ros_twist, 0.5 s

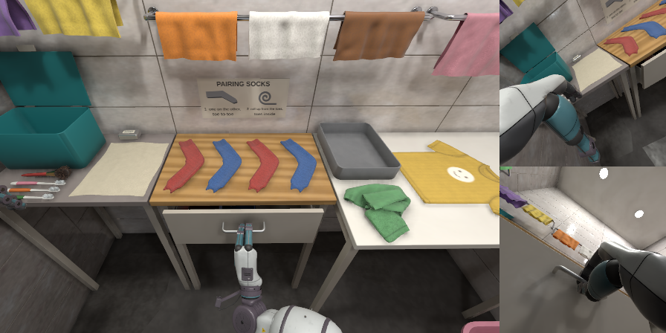R 635 18 756, 100 -1 -4, 4 0 100, 0, tips 21 50 152, 29 62 153, 7 61 151. L 496 583 974, 0 0 -100, -100 0 0, 119, tips 21 14 152, 30 -130 154, 6 -130 154. Base. Head 0 42. Camera 215 0 1416, 74 0 -67, 0 -100 0

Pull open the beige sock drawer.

right_twist: {linear: {x: -0.075, y: 0.001, z: 0.002}, angular: {x: 0.00, y: 0.00, z: 0.00}}
right_gripper: {position: 0.000}
right_thumb: {thumb_x: 0.000, thumb_y: 0.000, thumb_z: 0.000}
right_index: {index_x: 0.000, index_y: 0.000, index_z: 0.000}
right_middle: {middle_x: 0.000, middle_y: 0.000, middle_z: 0.000}
left_twist: {linear: {x: 0.000, y: 0.000, z: 0.000}, angular: {x: 0.00, y: 0.00, z: 0.00}}
left_gripper: {position: 0.119}
left_thumb: {thumb_x: 0.000, thumb_y: 0.000, thumb_z: 0.000}
left_index: {index_x: 0.000, index_y: 0.000, index_z: 0.000}
left_middle: {middle_x: 0.000, middle_y: 0.000, middle_z: 0.000}
cmd_vel: {linear: {x: 0.000, y: 0.000}, angular: {z: 0.000}}
head: {pan: 0.00, tilt: 0.00}
